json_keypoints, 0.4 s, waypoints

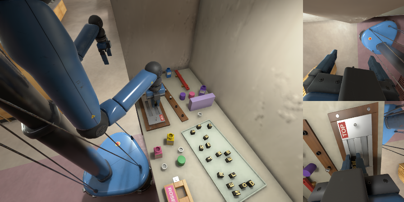R 358 -133 54, -1 0 -100, -94 34 0, 17. L 300 329 142, 1 1 -100, -56 -83 -1, 94. Base. Camera 91 -536 629, 34 57 -75, 82 -57 -6
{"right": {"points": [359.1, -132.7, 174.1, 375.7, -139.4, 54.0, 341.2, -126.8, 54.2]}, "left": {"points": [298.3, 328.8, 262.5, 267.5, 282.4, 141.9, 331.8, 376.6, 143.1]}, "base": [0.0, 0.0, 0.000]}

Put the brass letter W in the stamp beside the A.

{"right": {"points": [359.8, -133.6, 170.2, 368.8, -137.2, 50.1, 350.0, -130.3, 50.2]}, "left": {"points": [298.4, 328.5, 262.5, 267.6, 282.1, 141.9, 331.9, 376.2, 143.2]}, "base": [-0.1, 0.0, 0.000]}
